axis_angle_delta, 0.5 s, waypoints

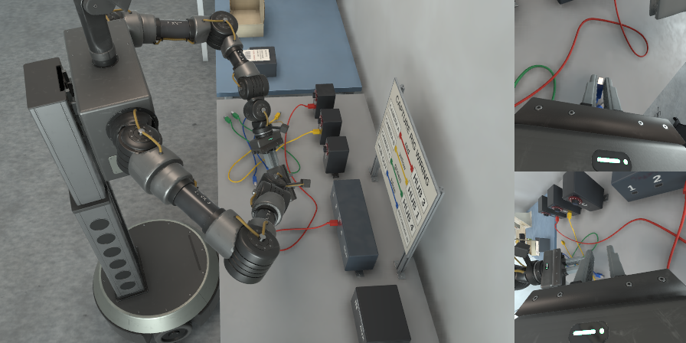R 496 -250 936, 56 50 -66, 7 -82 -56, 25. L 487 -137 870, 7 -64 -77, -88 -40 25, 13. Base. Camera 68 -1086 2139, 22 59 -78, 94 -35 0

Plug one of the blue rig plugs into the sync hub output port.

right position: -0.6 5.0 1.1; rotation: 0.80 -0.03 0.60 13.4
left position: 1.3 -0.6 1.7; rotation: -0.32 0.29 0.90 21.9; gripper: 0.0
